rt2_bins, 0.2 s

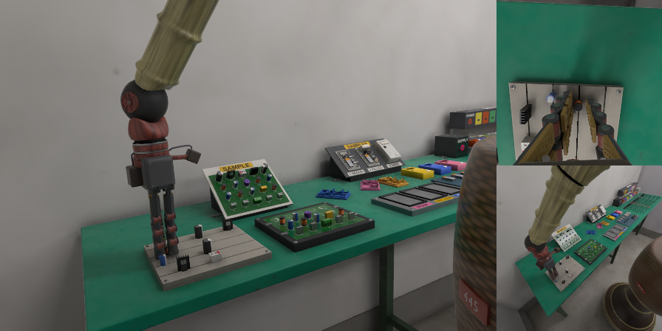R 665 -223 836, 0 0 -100, 57 -82 0, 20. Base. Camera 438 401 1111, 8 -98 -20, -100 -6 -7

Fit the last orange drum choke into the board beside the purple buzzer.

0 128 128 128 128 128 128 239 128 128 128
